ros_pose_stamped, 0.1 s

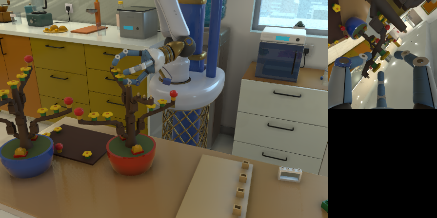R 599 24 291, 82 -53 -20, 28 7 96, 60, tips 0 -36 146, 34 20 147, -36 16 147. Base. Camera 1382 490 585, -84 -35 -42, -39 92 1
pose: {position: {x: 0.5987, y: 0.0243, z: 0.2912}, orientation: {x: 0.638, y: 0.439, z: 0.241, w: 0.584}}
gripper: {position: 0.0602}
thumb: {thumb_x: 0.0000, thumb_y: -0.0359, thumb_z: 0.1460}
index: {index_x: 0.0343, index_y: 0.0196, index_z: 0.1465}
middle: {middle_x: -0.0356, middle_y: 0.0157, middle_z: 0.1466}
base: {forward: 0.0000, left: 0.0000, turn_left: 0.000}

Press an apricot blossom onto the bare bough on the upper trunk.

pose: {position: {x: 0.5816, y: 0.0322, z: 0.2954}, orientation: {x: 0.640, y: 0.440, z: 0.240, w: 0.582}}
gripper: {position: 0.0615}
thumb: {thumb_x: 0.0000, thumb_y: -0.0383, thumb_z: 0.1470}
index: {index_x: 0.0339, index_y: 0.0195, index_z: 0.1465}
middle: {middle_x: -0.0341, middle_y: 0.0194, middle_z: 0.1465}
base: {forward: 0.0000, left: -0.0001, turn_left: 0.000}
